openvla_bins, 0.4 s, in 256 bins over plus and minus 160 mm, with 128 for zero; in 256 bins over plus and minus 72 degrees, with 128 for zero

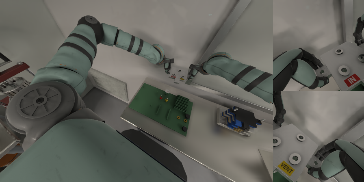R 338 -92 575, -13 54 83, 40 -74 55, 23, tips 13 21 104, 18 56 105, 3 56 105. L 211 -138 609, 40 67 63, -41 74 -53, 23, tips 12 -21 104, 18 -56 105, 3 -56 105. Base. Head 33 54. Camera 674, 0 -59 -81

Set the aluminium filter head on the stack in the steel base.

132 130 126 128 128 128 26 128 128 128 128 128 128 128 129 129 132 130 126 128 128 128 24 128 128 128 128 128 128 128 128 128 122 62 128 128 128
